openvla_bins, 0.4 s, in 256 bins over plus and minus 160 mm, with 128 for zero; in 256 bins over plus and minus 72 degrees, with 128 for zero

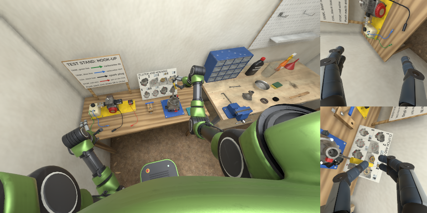R 129 -195 888, -64 -11 76, -46 -73 -50, 22, tips 0 -20 145, 12 19 147, -12 19 147. L -458 162 706, -46 -17 87, 39 84 38, 126, tips 0 75 145, 12 -74 147, -12 -74 147. Base. Head -12 58. Camera 1834, 0 -53 -85

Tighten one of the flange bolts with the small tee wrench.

137 123 131 128 95 75 45 128 128 128 128 128 128 128 128 128 129 127 128 128 128 128 255 128 128 128 128 128 128 128 128 128 128 128 128 128 128
